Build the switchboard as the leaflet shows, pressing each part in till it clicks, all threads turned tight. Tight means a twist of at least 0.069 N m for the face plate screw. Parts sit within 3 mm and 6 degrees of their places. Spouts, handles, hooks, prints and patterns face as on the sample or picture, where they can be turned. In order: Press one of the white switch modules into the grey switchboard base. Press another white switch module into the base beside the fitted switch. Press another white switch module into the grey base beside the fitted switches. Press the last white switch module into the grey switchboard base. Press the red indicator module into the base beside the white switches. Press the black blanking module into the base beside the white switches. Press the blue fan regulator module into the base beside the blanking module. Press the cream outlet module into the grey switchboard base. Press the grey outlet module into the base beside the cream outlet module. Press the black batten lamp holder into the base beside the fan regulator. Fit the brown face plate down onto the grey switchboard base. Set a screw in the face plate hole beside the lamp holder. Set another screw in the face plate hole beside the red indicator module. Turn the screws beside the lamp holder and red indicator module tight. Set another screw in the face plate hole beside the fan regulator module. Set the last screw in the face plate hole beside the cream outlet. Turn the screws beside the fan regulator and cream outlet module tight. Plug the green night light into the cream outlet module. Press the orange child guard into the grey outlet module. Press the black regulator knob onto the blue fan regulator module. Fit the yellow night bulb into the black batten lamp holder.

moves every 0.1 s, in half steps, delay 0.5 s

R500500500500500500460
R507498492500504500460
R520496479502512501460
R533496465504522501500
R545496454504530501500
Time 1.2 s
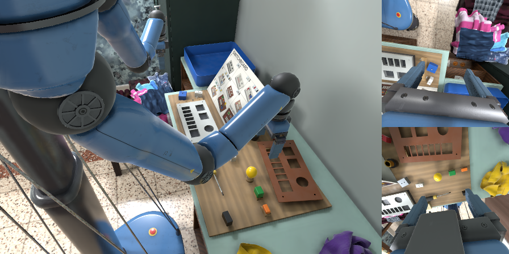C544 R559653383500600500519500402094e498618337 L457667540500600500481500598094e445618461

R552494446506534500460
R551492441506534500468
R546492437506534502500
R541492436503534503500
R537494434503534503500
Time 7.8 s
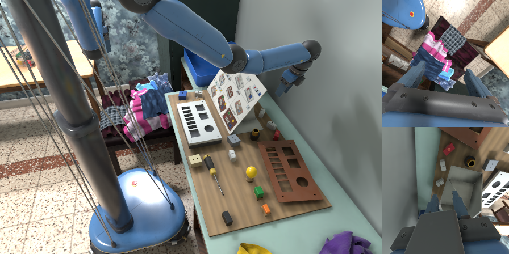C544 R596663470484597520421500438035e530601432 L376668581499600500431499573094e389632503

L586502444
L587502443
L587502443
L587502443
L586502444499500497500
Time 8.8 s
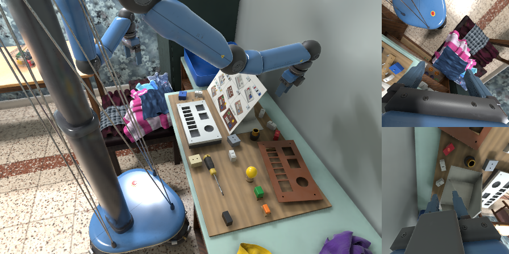C544 R596663470484597520421500439035e530602432 L421668550499600500431499573094e387633481

L545522473
L523518487
L508512496
hold
hold
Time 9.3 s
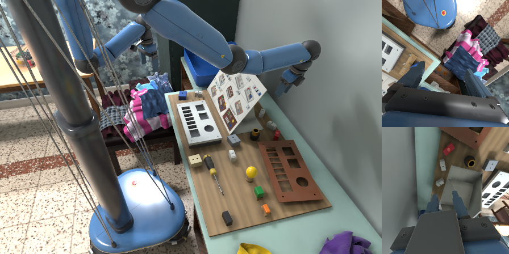C544 R596663470484597520421500439035e530602432 L444670534500600500431499573094e386633484

hold
hold
R500502500 L500502500
R500510500e502508501 L500512500e500512500
R500522500e502522501 L500524500e500526500
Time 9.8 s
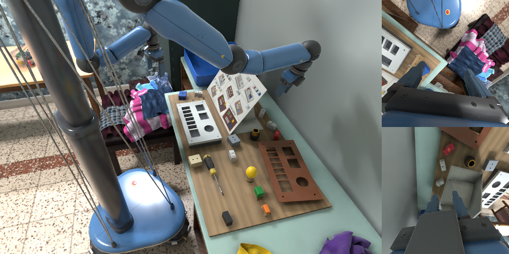C544 R596663470484597520421500439035e530602432 L450674531500600500431500573094e387633485

R500534500e502534501 L500534500e500536500
R500544500e502538501 L500542500e500540500
R500550500e502538501 L500550500e498540499
R500544500e502538501 L500544500e500538500
R500538500e502538501 L500538500e500538500
R500534500e500538500 L500534500e500540500
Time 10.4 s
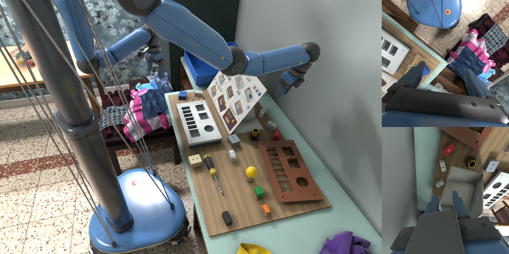C544 R596667470484597520421500439035e530606432 L450678531500600500431500573094e387637485

R498536499e500540500 L500536500e500540500
R498540499e500538500 L500540500e500540500
R500538500e500538500 L500538500e500538500
R500536500e502538501 L500536500e500538500
R500536500e502538501 L500536500e500538500
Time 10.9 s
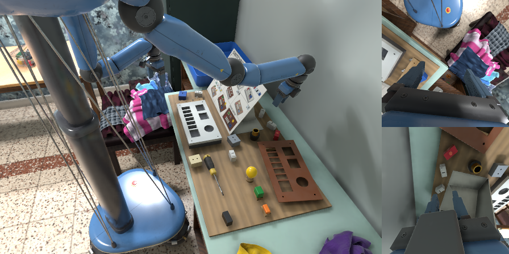C544 R596679470484597520421500439035e530615432 L450690531500600500431500573094e386646485

R500536500e502538501 L498538499e500540500
R500538500e500540500 L498538499e500540500
R498540499e500540500 L500538500e500540500
R498538499e500538500 L500538500e500540500
R500534500e500538500 L500536500e500538500
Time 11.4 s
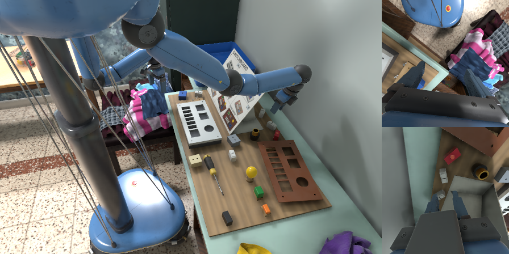C544 R596691470484597520421500439035e530628432 L451701531500600500431500573094e387659485

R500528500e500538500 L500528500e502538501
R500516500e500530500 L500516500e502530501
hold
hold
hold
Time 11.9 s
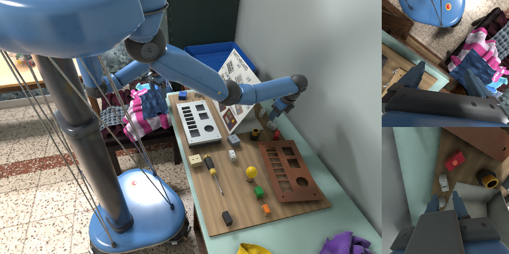C544 R596700470484597520421500439035e530636432 L450711531500600500431500573094e386668485

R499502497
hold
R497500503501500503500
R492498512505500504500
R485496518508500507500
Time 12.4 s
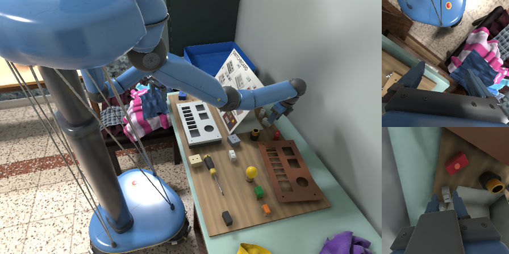C544 R596704470484597520421500439035e530642432 L450715531500600500431500573094e387674485

R480498521510500508500
R482502521510500508500
R489504513
R496502505
hold
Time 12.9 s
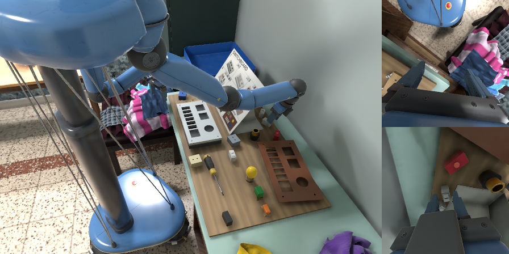C544 R595704471483596522421500439035e530642432 L450715531500600500431500573094e387674485

hold
R500510500
R500520500502500501500
R500520500
R501518498
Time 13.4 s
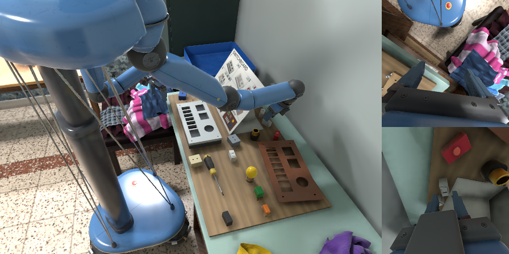C544 R592705475478594528421500439035e530643433 L450715531500600500431500573094e387674485

R503520499
R500518500
R500510500
hold
hold
